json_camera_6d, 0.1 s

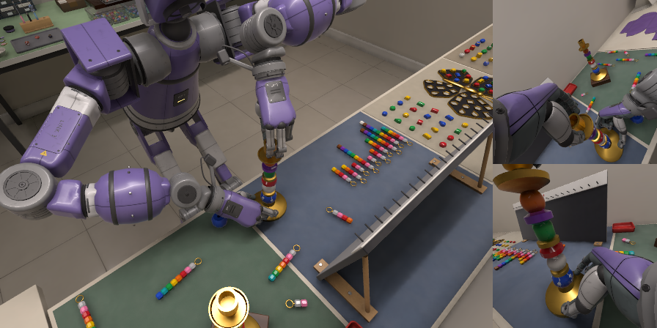R 43 108 773, 49 8 87, 75 46 -47, 40, tips 15 9 125, 16 85 126, 6 43 71, -10 41 64. L 50 -42 631, 4 67 74, -25 -71 66, 34, tips 15 -22 124, 24 -71 125, 6 -71 125, -10 -40 64. Base. Camera 666, -3 -68 -74
{"right": {"position": [0.043, 0.108, 0.773], "rotation": [0.438, -0.883, -0.169, 0.751, 0.462, -0.472], "gripper": 0.040, "thumb": [0.015, 0.009, 0.125], "index": [0.016, 0.085, 0.126], "middle": [0.006, 0.043, 0.071], "ring": [-0.010, 0.041, 0.064]}, "left": {"position": [0.050, -0.042, 0.631], "rotation": [-0.967, 0.211, -0.141, -0.251, -0.708, 0.660], "gripper": 0.034, "thumb": [0.015, -0.022, 0.124], "index": [0.024, -0.071, 0.125], "middle": [0.006, -0.071, 0.125], "ring": [-0.010, -0.040, 0.064]}, "base": [0.000, 0.000, 0.000]}

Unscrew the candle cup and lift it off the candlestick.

{"right": {"position": [0.043, 0.110, 0.775], "rotation": [0.444, -0.880, -0.170, 0.751, 0.469, -0.465], "gripper": 0.039, "thumb": [0.015, 0.010, 0.125], "index": [0.015, 0.084, 0.125], "middle": [0.006, 0.043, 0.071], "ring": [-0.010, 0.041, 0.064]}, "left": {"position": [0.051, -0.042, 0.631], "rotation": [-0.978, -0.134, 0.160, 0.207, -0.728, 0.654], "gripper": 0.034, "thumb": [0.014, -0.023, 0.124], "index": [0.024, -0.071, 0.125], "middle": [0.006, -0.071, 0.125], "ring": [-0.010, -0.040, 0.066]}, "base": [0.000, 0.000, 0.000]}
